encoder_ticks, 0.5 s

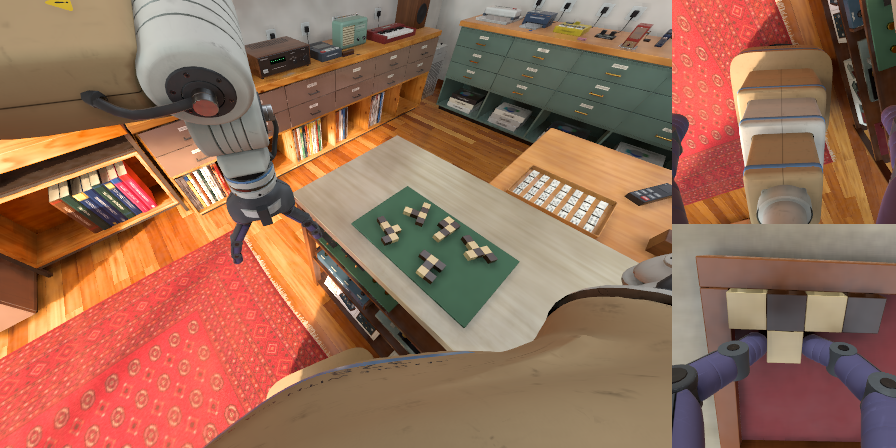R joints 40 117 -141 87 8 25 59, -127 -670 33, 0 5 -100, 97 22 1, 21, tips 0 -19 145, 0 19 146. L joints 116 -11 -97 81 -81 26 -86, 346 -26 235, 0 0 -100, 0 -100 0, 126, tips 0 75 146, 0 -74 147. Torso joints 517. Base. Camera 99 -49 582, 58 -21 -79, -36 -93 -1
2504,3382,446,3042,2143,2335,2724,21,0,-19,145,0,19,146,3369,1917,949,2974,1124,2340,1066,126,0,75,146,0,-74,147,517,0,0,2048

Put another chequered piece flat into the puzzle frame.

2440,3418,515,3072,2127,2353,2720,22,0,-19,145,0,19,146,3368,1918,949,2974,1123,2340,1066,126,0,75,146,0,-74,147,517,0,0,2048
